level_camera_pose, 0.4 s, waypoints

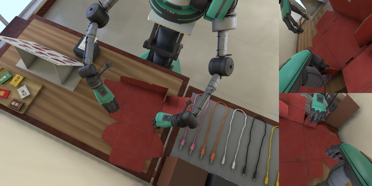R -122 872 261, 8 99 -8, 63 -11 -77, 86, tips 15 -4 124, 21 98 126, 4 97 125, -12 97 122, -28 96 106. L 141 926 158, -7 99 -16, 93 0 -36, 0, tips 17 -40 124, 23 -53 126, 4 -53 124, -12 -51 121, -28 -49 109. Base. Camera 975, 3 94 34, 100 -3 0
R469718315508599492563489423086t500500500i500500500m500500500r500500500l500500500 L535732289493599484593500464000t500500500i500500500m500500500r500500500l500500500 B500500500

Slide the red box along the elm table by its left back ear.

R469718315508599492562489423086t500501500i500499500l500501499 L536732290492599485591500458000t500476489i497514494m500504498r500502499
